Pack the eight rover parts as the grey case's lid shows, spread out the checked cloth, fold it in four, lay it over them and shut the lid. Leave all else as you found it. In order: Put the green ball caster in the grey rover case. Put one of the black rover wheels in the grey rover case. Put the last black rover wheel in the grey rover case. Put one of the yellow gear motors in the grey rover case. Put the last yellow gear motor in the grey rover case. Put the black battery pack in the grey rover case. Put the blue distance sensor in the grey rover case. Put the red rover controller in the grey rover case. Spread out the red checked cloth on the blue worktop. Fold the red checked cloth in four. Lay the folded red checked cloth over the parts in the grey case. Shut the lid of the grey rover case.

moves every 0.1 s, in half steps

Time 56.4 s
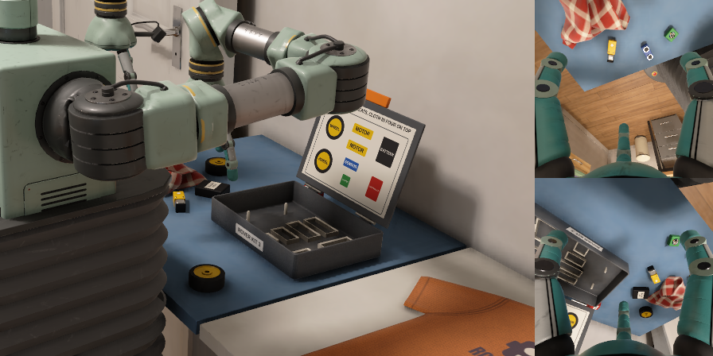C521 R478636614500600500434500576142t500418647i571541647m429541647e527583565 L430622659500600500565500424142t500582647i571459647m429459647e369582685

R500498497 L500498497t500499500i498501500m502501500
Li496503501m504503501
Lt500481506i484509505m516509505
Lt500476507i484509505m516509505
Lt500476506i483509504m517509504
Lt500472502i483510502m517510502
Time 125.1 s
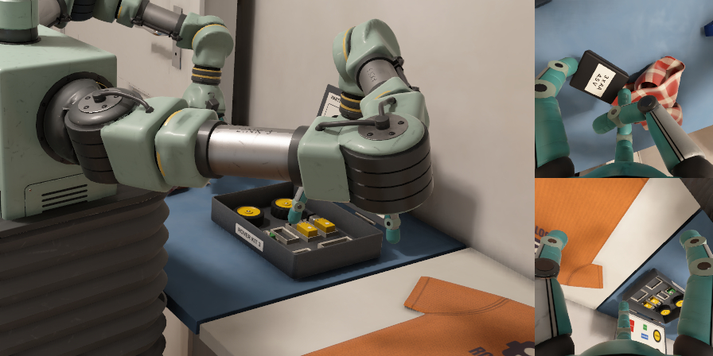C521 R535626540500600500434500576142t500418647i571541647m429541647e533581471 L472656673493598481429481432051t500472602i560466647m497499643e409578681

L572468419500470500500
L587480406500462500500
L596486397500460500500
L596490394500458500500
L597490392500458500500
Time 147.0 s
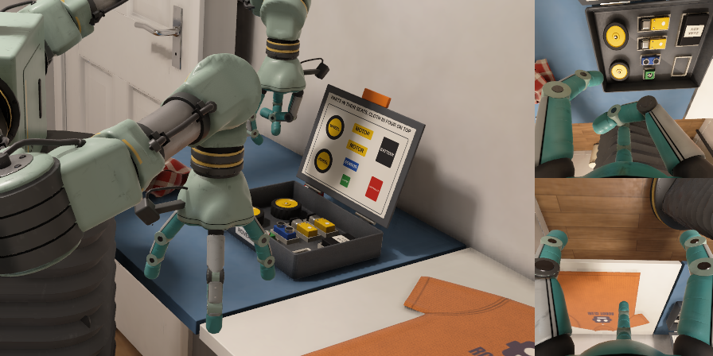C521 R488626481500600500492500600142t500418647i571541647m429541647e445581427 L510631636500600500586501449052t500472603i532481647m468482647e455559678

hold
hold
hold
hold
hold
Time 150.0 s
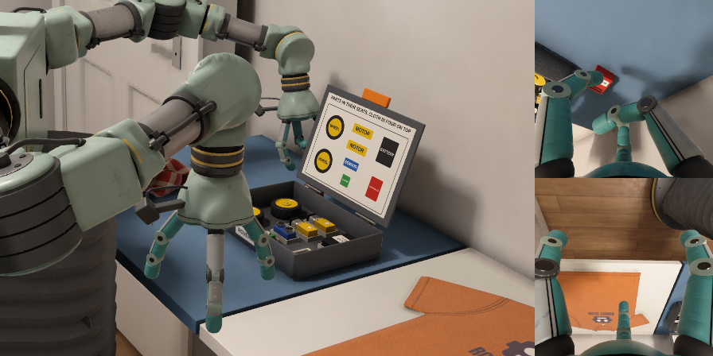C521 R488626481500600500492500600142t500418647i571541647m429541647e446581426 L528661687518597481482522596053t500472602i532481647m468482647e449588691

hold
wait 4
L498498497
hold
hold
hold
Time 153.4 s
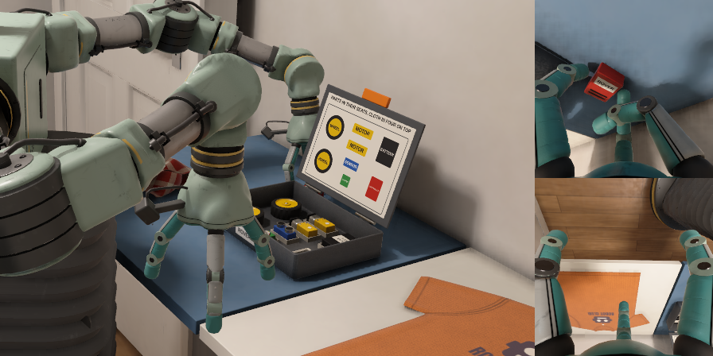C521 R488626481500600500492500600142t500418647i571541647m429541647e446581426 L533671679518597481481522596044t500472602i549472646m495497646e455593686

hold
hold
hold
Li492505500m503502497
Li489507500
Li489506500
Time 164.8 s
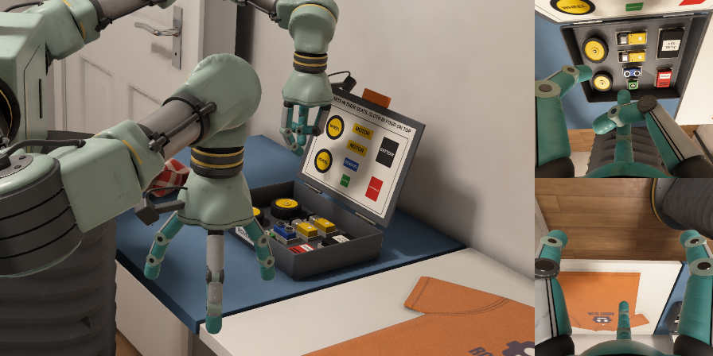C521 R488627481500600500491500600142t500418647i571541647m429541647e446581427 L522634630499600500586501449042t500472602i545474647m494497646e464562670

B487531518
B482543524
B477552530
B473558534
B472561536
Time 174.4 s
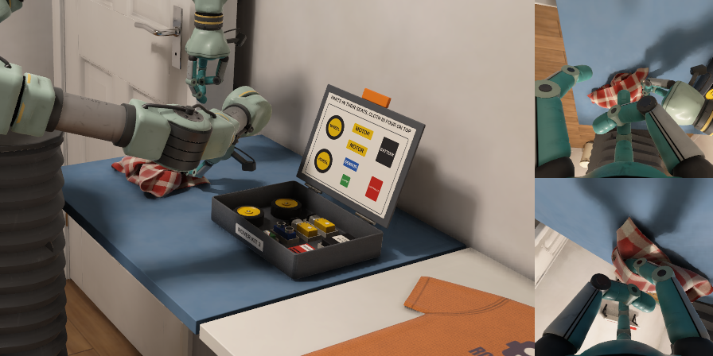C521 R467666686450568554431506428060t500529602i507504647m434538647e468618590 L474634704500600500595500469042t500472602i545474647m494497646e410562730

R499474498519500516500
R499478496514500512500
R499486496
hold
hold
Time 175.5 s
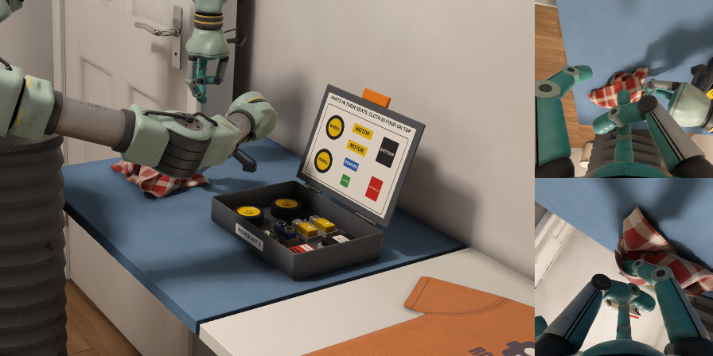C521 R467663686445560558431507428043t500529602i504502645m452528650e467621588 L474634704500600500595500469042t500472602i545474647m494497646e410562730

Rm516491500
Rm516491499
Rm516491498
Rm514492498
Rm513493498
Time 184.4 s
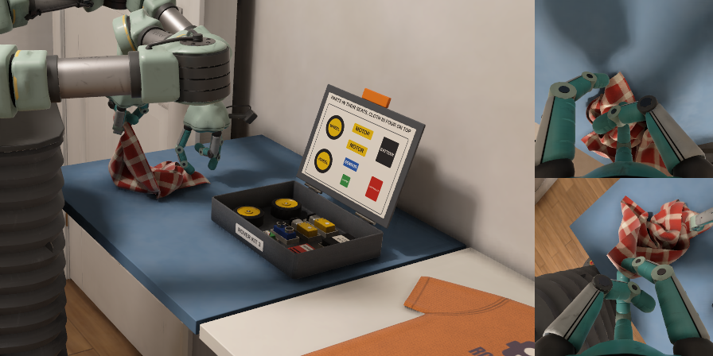C521 R435639663482587546579541455013t500528602i507501645m493503645e476585572 L476668683500600500558500418043t500472602i526485647m474485647e424579721

Rt500499498 L496538498500508500500
L499532498
L497522500
hold
hold
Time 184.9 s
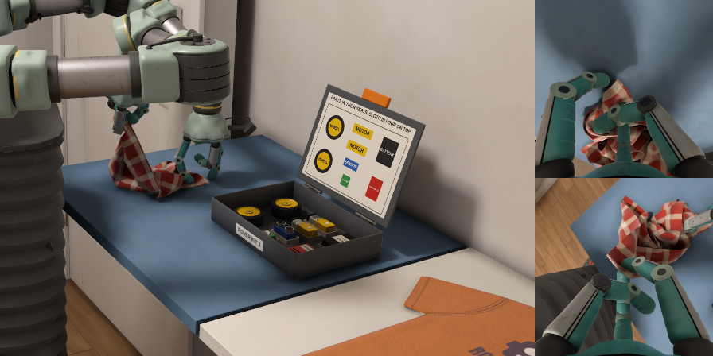C521 R435639663482587546579541455012t500527600i507501645m493503645e476585572 L476673683500600500556500417043t500472602i526485647m474485646e425583721

L499500498
Rt500501501
Rt500501502
Rt500501502
L499498498
Rt500499498
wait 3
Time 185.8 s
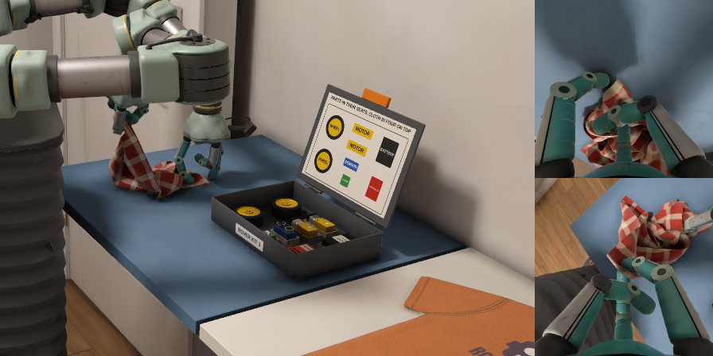C521 R435639663482587546579541455012t500527600i507501645m493503645e476585572 L476673683500600500556500417043t500472602i526485647m474485646e425583721

hold
Rt500500501
Rt500501501
Rt500501502 Li492504500m508505501
Rt500501502 Li492504501
Li492505500m508505500
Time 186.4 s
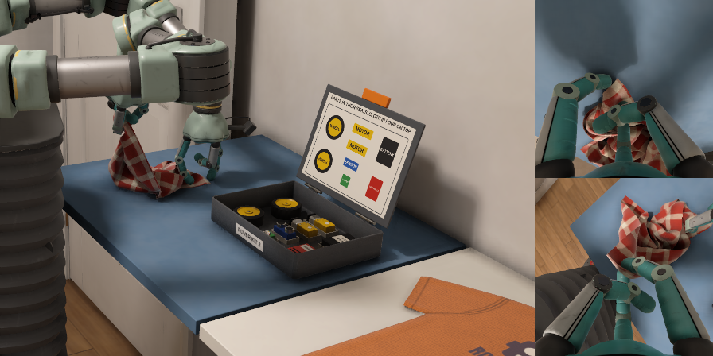C521 R435639663482587546579541455013t500528602i507501645m493503645e476585572 L476673683500600500556500417038t500472602i522488647m476486648e425583721

Rt500499498 Li490505499m510506498
R499498498 Li489506497m511507497
Li489506497m511507497
Li489506496m511506497
Li490506496m511506497
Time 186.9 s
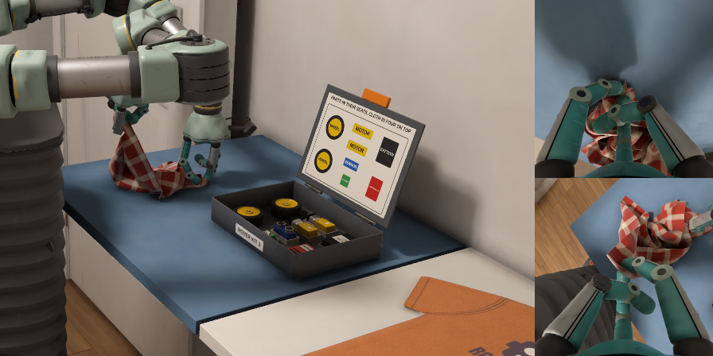C521 R435639663482587546579541455012t500527600i507501645m493503645e476585572 L476673683500600500556500417018t500472603i508495644m487493646e425583721

Rt500500501 Lm510506496
Rt500501501 Lm510505496
Rt500501502 Lm509504496
Rt500501502 Lt500500498
Lt500501497
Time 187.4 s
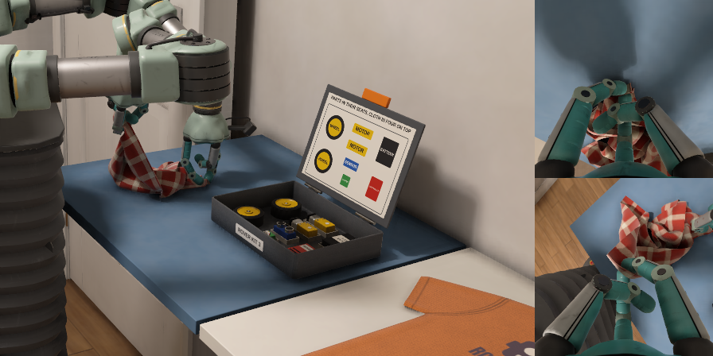C521 R435639663482587546579541455013t500528602i507501645m493503645e476585572 L476673683500600500556500417014t500472602i507500644m491497645e425583721

Rt500499498
hold
L499494498
R499492498503496498500 L503478500t500499501
R498486497505490494500 L508458504
R498478497508484491500 L514430509t500499502
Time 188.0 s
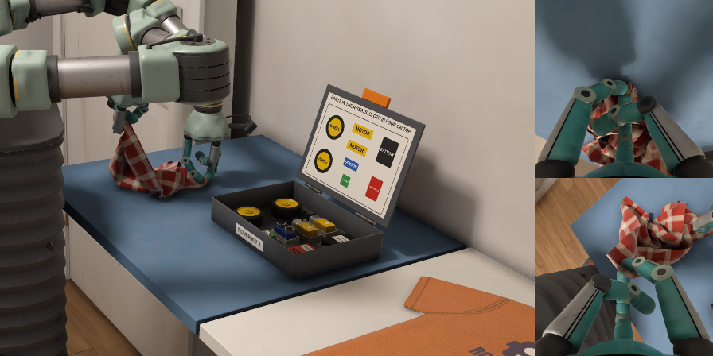C521 R435638663482586547580541456012t500527600i507501645m493503645e476585572 L476671683500600500556500417013t500472600i507500644m491497645e425582721

R496472498510478490500t500501501 L518408514t500500502
R491464502512474486500t500501502 L519392523502500499500
R485456503514470485500t500501502 L519384533500500497500t500501498
R479448508514468482500 L516384543502500496500
R474444512514468482500t500499498 L514384549501500494500
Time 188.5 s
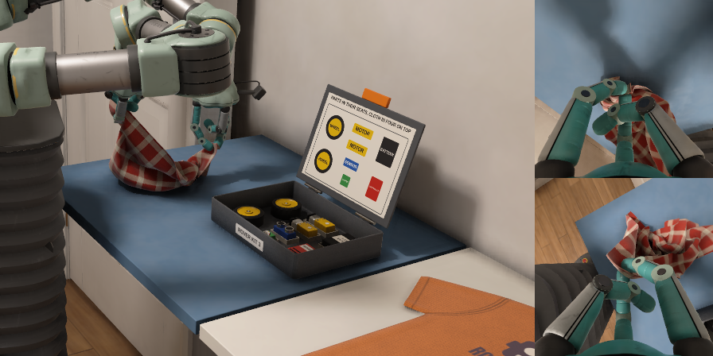C521 R433632663481584550589536473013t500528602i508501645m493503645e475581571 L480653688501600500556499417013t500472600i507500644m491497645e421571722

R470440517514468482500 L512386553
R469440518513468481500 L512386556501500494500
R469440518513468481500 L512388556501500494500
R469438518515470479500 L512388556501502494500t500499501
R467438519516468481500t500500501 L508388558501502494500t500499502
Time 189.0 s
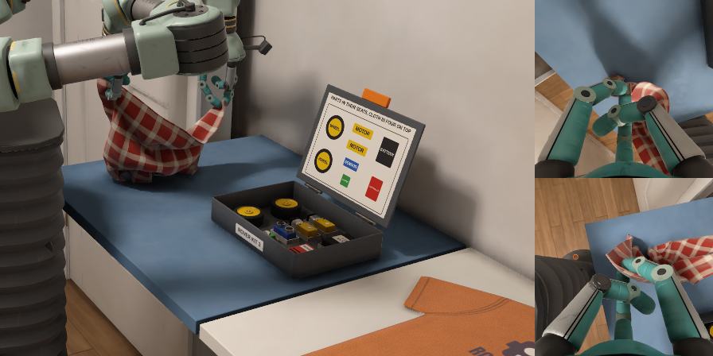C521 R428621667481582553597526495012t500527600i508501645m493503645e474573575 L483632698505600500556497417013t500473600i507500644m491497645e415561724

R464438522516468481500t500501501 L505390561501502494500t500499502
R460440527515466479500t500501502 L503394568502500493500
R455442533515466477500t500501502 L496398572502500493500t500500498
R448442544517466475500 L488408581501500492500
R444446552517466475500t500499498 L476418589t500501498
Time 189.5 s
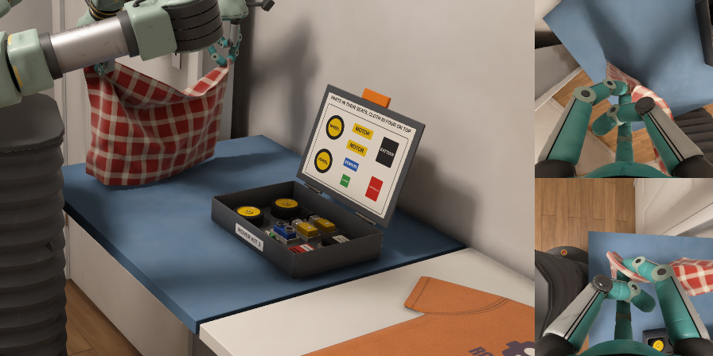C521 R421610673481580557598511518013t500528602i508501645m493503645e470565581 L484613711509600501555496417013t500472600i507500644m491497645e409553725

R440450557517466475500 L470428594500500493500
R440454557517468475500 L466438592501500494500
R447460549515472479500 L469448580501500494500t500500501
R457468539511478482500 L475458563502500496500
R471478524509484488500 L484470539t500499502
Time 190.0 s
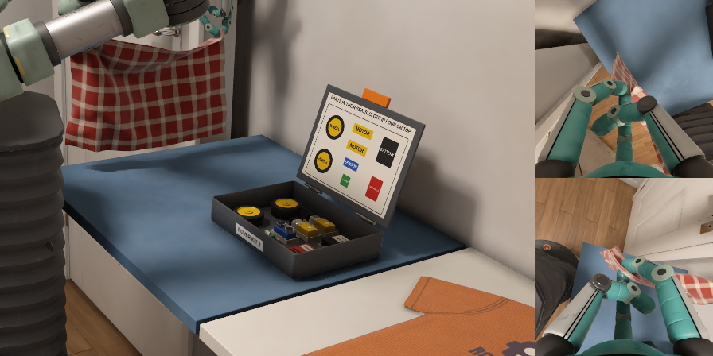C521 R411602683481577560593494537012t500527600i508501645m493503645e464558592 L479602728513599500555493417013t500472600i507500644m491497645e401549730

R484486512t500501501 Lt500499502
R492492503503496498500t500501502 L495492506
Rt500501502 Lt500501498
hold
Rt500499498 Lt500501498
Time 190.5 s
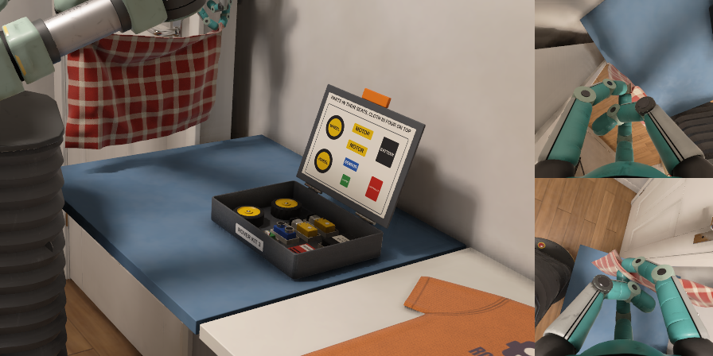C521 R409601685480576561591491540013t500528602i508501645m493503645e463557594 L478600731514599501555493417013t500472600i507500644m491497645e400549730

hold
hold
Lt500500501
hold
Rt500501501 Lt500499502
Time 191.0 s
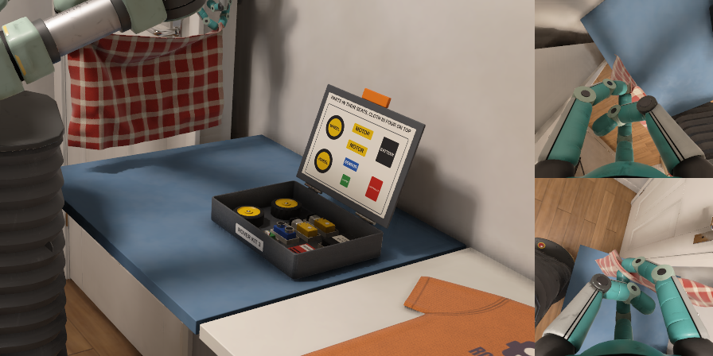C521 R409601685480576561591491540012t500527599i508501645m493503645e463557594 L478600731514599501555493417013t500472600i507500644m491497645e400549730

Lt500499502
Rt500501502
Rt500500502 Lt500500498
hold
Rt500499498 Lt500501498
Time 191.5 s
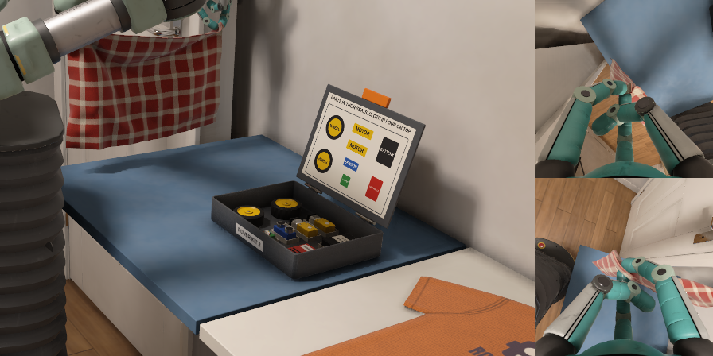C521 R409601685480576561591491540013t500528602i508501645m493503645e463557594 L478600731514599501555493417013t500472600i507500644m491497645e400549730

hold
hold
Lt500500501
hold
Lt500499502
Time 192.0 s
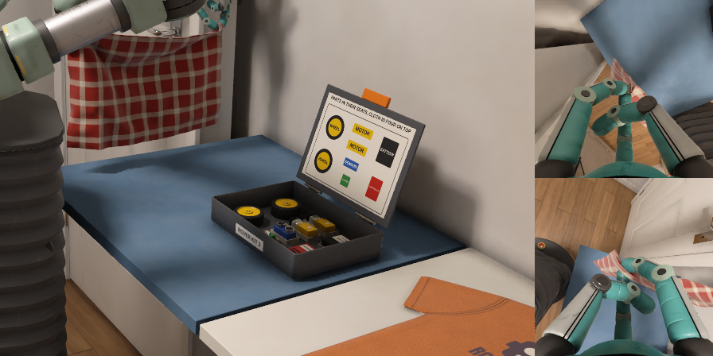C521 R409601685480576561591491540012t500527600i508501645m493503645e463557594 L478600731514599501555493417013t500472600i507500644m491497645e400549730

Rt500501501 Lt500499502
Rt500501502
Rt500501502 Lt500501498
hold
Rt500499498
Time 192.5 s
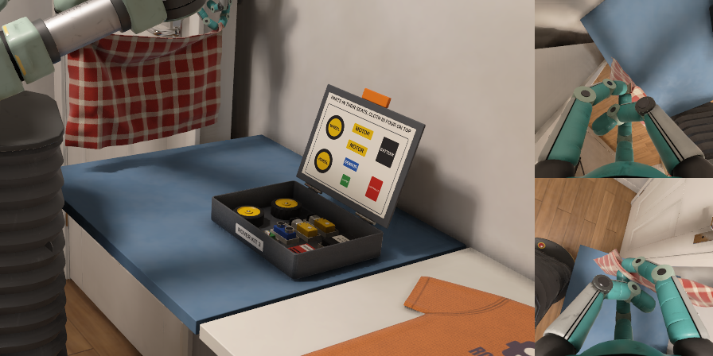C521 R409601685480576561591491540013t500528602i508501645m493503645e463557594 L478600731514599501555493417013t500472600i507500644m491497645e400549730

hold
hold
Lt500500501
hold
Rt500501501 Lt500499502
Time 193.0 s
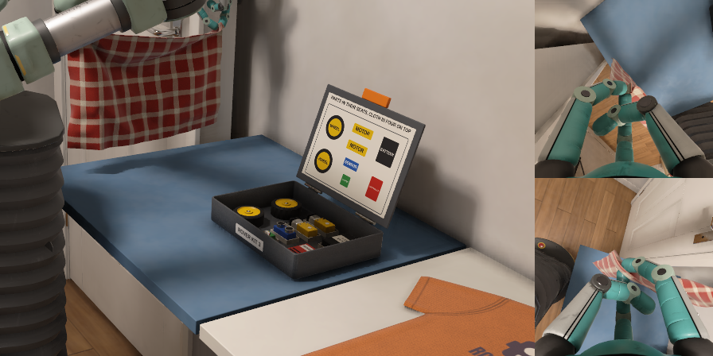C521 R409601685480576561591491540012t500527599i508501645m493503645e463557594 L478600731514599501555493417013t500472600i507500644m491497645e400549730

Lt500499502
Rt500501502
Rt500500502 Lt500500498
Lt500501497
Rt500499498 Lt500501498
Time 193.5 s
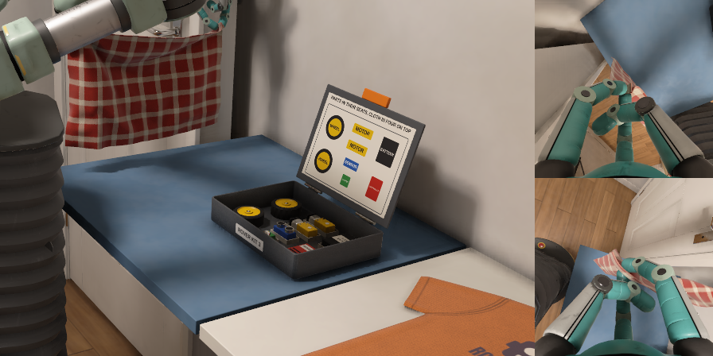C521 R409601685480576561591491540013t500528602i508501645m493503645e463557594 L478600731514599501555493417013t500472600i507500644m491497645e400549730

hold
hold
Lt500500501
hold
Rt500500501 Lt500499501
Rt500501501 Lt500499502
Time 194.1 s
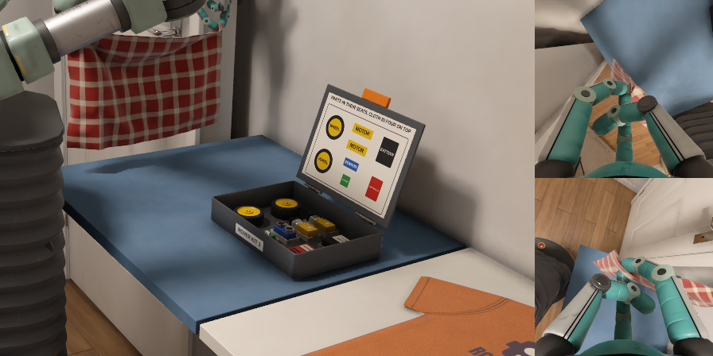C521 R409601685480576561591491540012t500527600i508501645m493503645e463557594 L478600731514599501555493417013t500472601i507500644m491497645e400549730

Rt500501502
Rt500501502 Lt500501498
R497502500 L497500500
R491514504t500499498 L495514506
R487532509 L492532513
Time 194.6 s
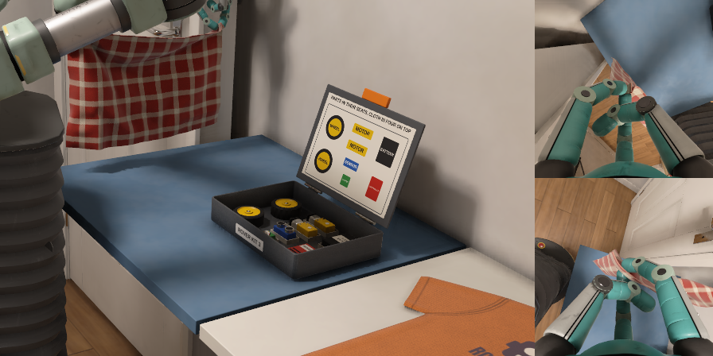C521 R409601686480576561591491540013t500528602i508501645m493503645e463558594 L478601731514599501555493417013t500473599i507500644m491497645e400549730

R484548509 L492548516499498498500
R488560504 L496560508t500500501
R500562490 L505562494
R511560474 L515560477499500498500t500499502
R523556461t500501501 L522556462t500499502
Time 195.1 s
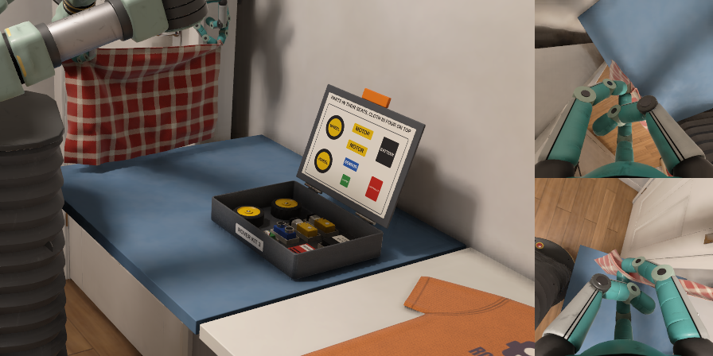C521 R408612686480577561591491540012t500527600i508501645m493503645e464563596 L478611733514599501555493417013t500472600i507500644m491497645e399555734

R527556453t500501502 L527554453
R530556450t500501502 L529554449499500498500t500500498e537526486
R531558447 L531556447498500497500
R534558445t500499498 L532558446
R534560442 L533560443498500497500
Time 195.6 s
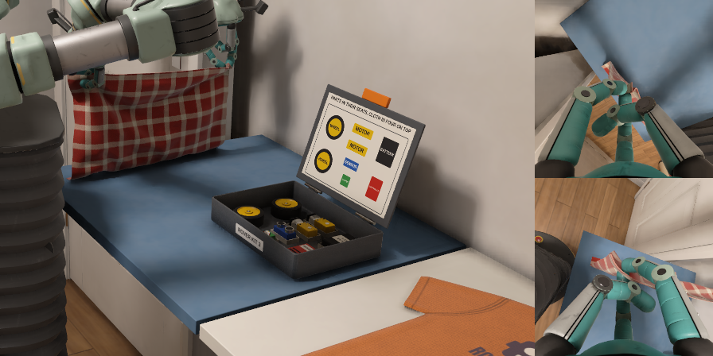C521 R414623677480576561591491540013t500528601i508501645m493503645e470571588 L484622724515599500555491417013t500472599i507500644m491497645e405559732

R536560441 L536560441498502497500
R537562438 L538562440498500497500t500500501
R538564437 L538562437498500497500t500500502
R540564436t500501501 L538564437498500497500t500500502
R540566436 L538566437496500495500t500500502
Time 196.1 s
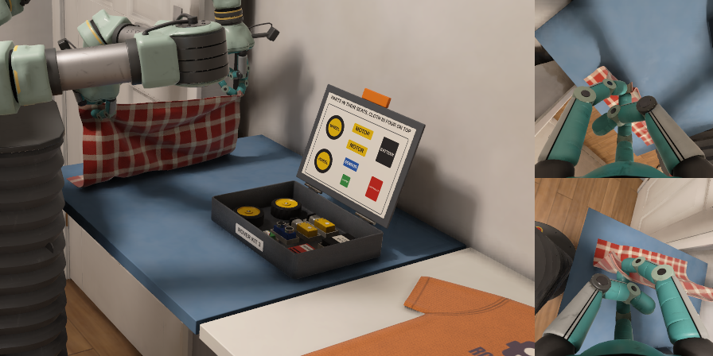C521 R421635667480576562591491540012t500527600i508501645m493503645e475581575 L491634713516599498555489417013t500472601i507500644m491497645e413566728

R540566436t500501502 L540566436
R540566436t500500502 L540566436496500495500t500500498
R540566436 L539566434
R540564436t500499498 L539566434498500497500
R540566436 L538564437498500497500
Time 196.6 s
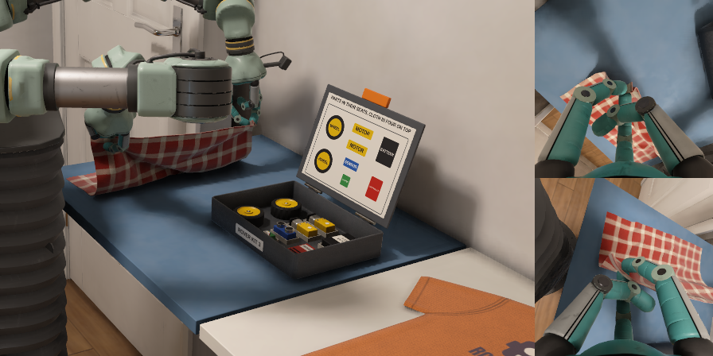C521 R429647655480576562591491540013t500528602i508501645m493503645e477590560 L499647702518598496555487417013t500472600i507500644m491497645e421574723

R537562438 L537562438496500495500
R535560439 L536558441t500500501
R533558443 L533556443
R532554446 L531554447499500496500t500500502
R530550450t500501501 L529550451t500500502
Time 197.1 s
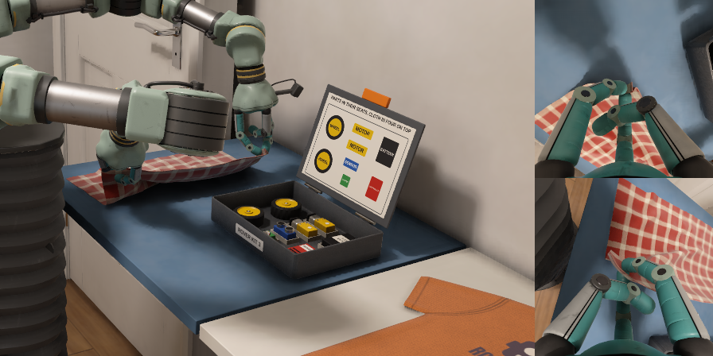C521 R436659644480576562591491540012t500527600i508501645m493503645e476597546 L506659691520598495554484418013t500472601i507500644m491497645e429582715

R528546454t500501502 L527548455499500496500
R525542459t500501502 L525542459t500500498
R523538463 L522538462
R519534466t500499498 L519534466499500498500
R517530470 L519530469
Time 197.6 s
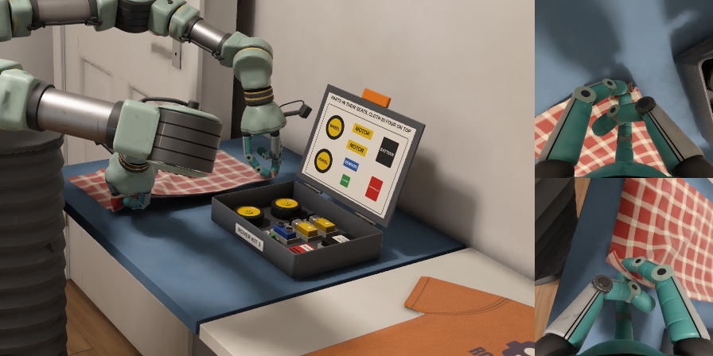C521 R441667636480576562591491540013t500528601i508501645m493503645e473601537 L511667683522597494554483418013t500472600i507500644m491497645e434589708

R517526473 L516528471
R514522475 L514524475t500500501
R509516481 L507516482
Rt500500501 L503508490t500500502
Rt500501501 Lt500500502
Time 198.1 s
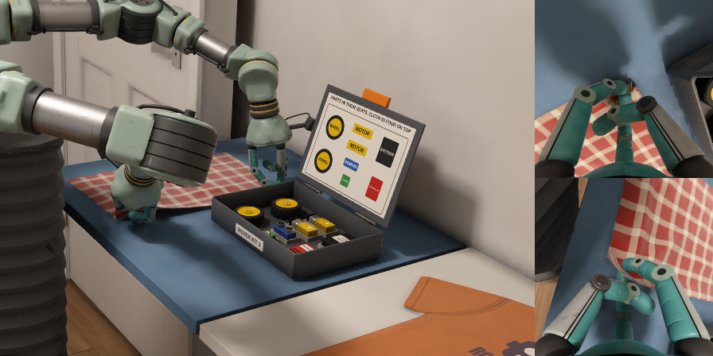C521 R444672632480576562591491540012t500527600i508501645m493503645e472602532 L514672679522597494554483418013t500472601i507500644m491497645e436593703

Rt500501502
Rt500501502 Lt500500498
hold
Rt500499498
hold
R497498502
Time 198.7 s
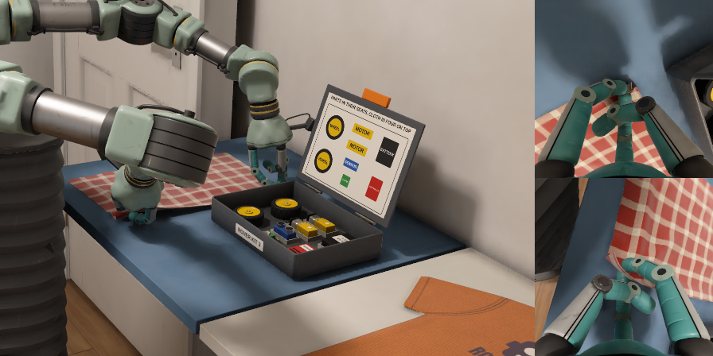C521 R444672632480576562591491540012t500527600i508501645m493503645e472602532 L514672679522597494554483418013t500472600i507500644m491497645e437593703

Lt500500501
R496498505
R497498502 Lt500500502
Rt500501501 Lt500500502
Rt500501502
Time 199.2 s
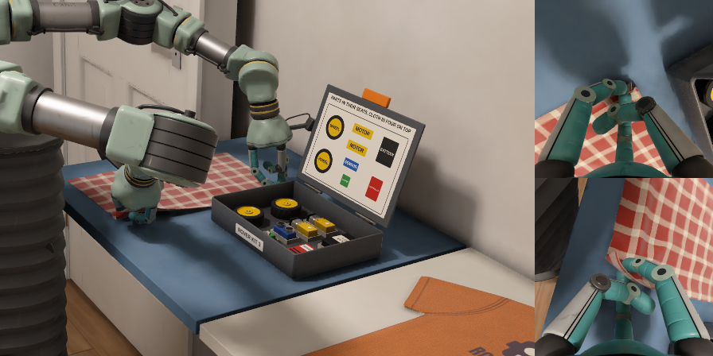C521 R444672632480576561591491540012t500528600i508501645m493503645e472602532 L514672679522597494554483418013t500472602i507500644m491497645e437593703

Rt500501502 Lt500500498
Ri501504502m503500500 Lt500501497
Rt500500499i505507500m501500501
Rt500499498
Ri506506500
